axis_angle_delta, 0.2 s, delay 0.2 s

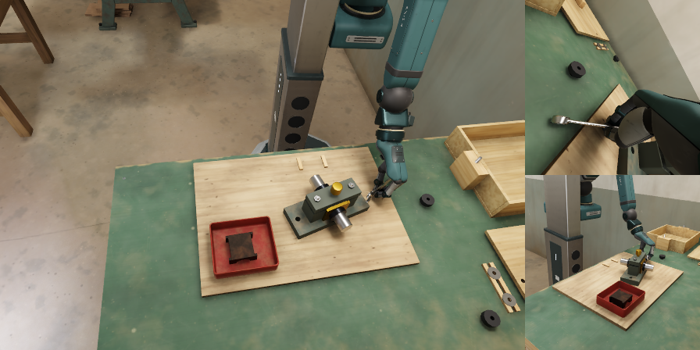R 48 -534 29, -19 -11 -98, 22 -97 7, 0, tips 14 44 122, 21 49 124, 4 51 124. Base. Camera -315 -971 725, 8 57 -82, 100 -4 7

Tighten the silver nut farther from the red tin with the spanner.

position: 0.0 0.0 0.0; gripper: 2.6; thumb: 0.1 -1.8 0.2; index: 0.0 1.9 0.1; middle: 0.0 1.5 0.1
base: 0.0 0.0 0.0
